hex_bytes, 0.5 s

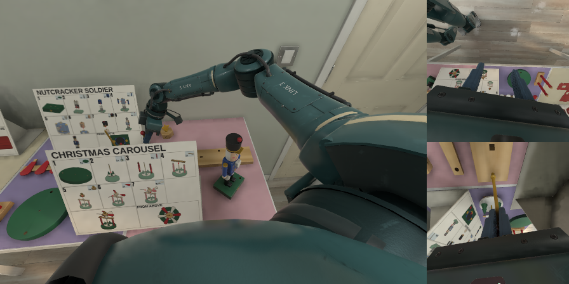R -262 448 436, -47 87 -15, 31 0 -95, 7. L -423 227 -55, 0 100 1, -99 0 11, 55. Base. Head -34 47. Camera 605, 0 73 68, 100 0 0

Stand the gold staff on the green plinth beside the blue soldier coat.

5D082734F800800800FED80080080080080080080F800800800800800
